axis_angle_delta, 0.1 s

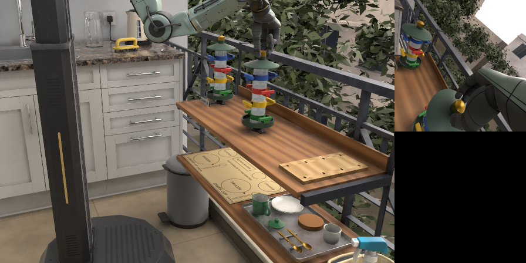R 615 -78 305, 0 -1 -100, 73 68 0, 35, tips 20 29 149, 31 83 150, 8 84 150, -13 48 80. Base. Camera 78 -1511 570, 19 91 -36, 98 -20 1

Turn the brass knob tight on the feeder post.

position: 0.0 0.0 0.1; rotation: 0.11 0.03 0.99 3.5; gripper: 3.5; thumb: 0.0 0.0 0.0; index: 0.0 0.0 0.0; middle: 0.0 0.0 0.0; ring: 0.0 0.0 -0.1
